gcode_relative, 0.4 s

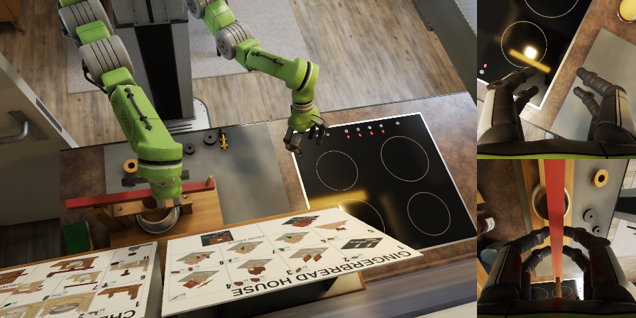R 659 -12 243, -9 -4 -100, -100 0 9, 14, tips 19 -15 146, 18 15 145, -18 15 146, -18 -15 146. L 555 419 148, 40 18 -90, 43 -90 0, 61, tips 18 39 147, 18 -38 147, -18 -39 147, -18 38 147. Base. Camera 934 40 1057, -37 16 -91, 21 97 9

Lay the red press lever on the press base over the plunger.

T1 G91 G1 X0.2 Y-0.1 Z-9.7 A0.0 B0.0 C0.0 S0.0
T2 G91 G1 X0.0 Y0.0 Z0.0 A0.0 B0.0 C0.0 S60.6
